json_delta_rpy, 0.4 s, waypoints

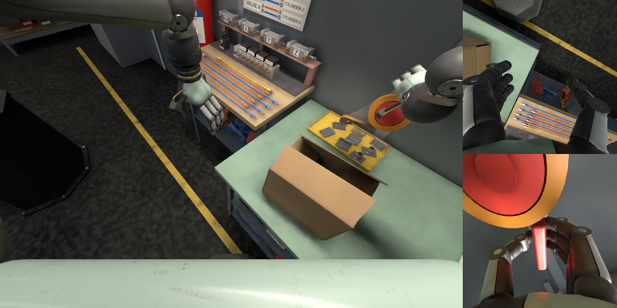R 580 -523 373, 73 -60 -33, 69 63 36, 16, tips 0 -18 144, 23 16 147, 0 15 146, -23 15 146. L 543 94 271, -6 -5 -100, 47 88 -7, 92, tips 0 56 145, 23 -54 147, 0 -54 147, -23 -54 147. Base. Head 0 55. Camera 127 -2 687, 57 0 -82, 0 -100 0

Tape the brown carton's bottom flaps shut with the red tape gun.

{"right": {"position": {"x": -0.1, "y": 0.1, "z": 1.0}, "rotation": {"roll": 0.1, "pitch": 0.1, "yaw": 0.0}, "grip": 0.00, "thumb": {"thumb_x": 0.0, "thumb_y": 32.6, "thumb_z": -18.7}, "index": {"index_x": 0.0, "index_y": -18.6, "index_z": -8.3}, "middle": {"middle_x": 0.0, "middle_y": -18.7, "middle_z": -7.8}, "ring": {"ring_x": 0.0, "ring_y": -17.3, "ring_z": -7.1}}, "left": {"position": {"x": 0.1, "y": 0.1, "z": 0.2}, "grip": 0.74, "thumb": {"thumb_x": 0.0, "thumb_y": 0.4, "thumb_z": 0.0}, "index": {"index_x": 0.0, "index_y": -0.4, "index_z": 0.0}, "middle": {"middle_x": 0.0, "middle_y": -0.4, "middle_z": 0.0}, "ring": {"ring_x": 0.0, "ring_y": -1.2, "ring_z": -0.1}}, "base": {"forward": 9.6, "left": 25.2, "turn_left": -4.9}}
